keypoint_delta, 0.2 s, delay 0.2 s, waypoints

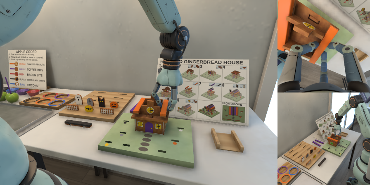R 105 255 540, -6 100 2, 96 6 -26, 26, tips 0 -24 147, 16 11 146, -17 11 146. Base. Camera 373, -1 34 94, 100 2 0

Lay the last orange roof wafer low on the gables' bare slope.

R501474502468496508527501491t500486500i516508500m485508500 B500500500
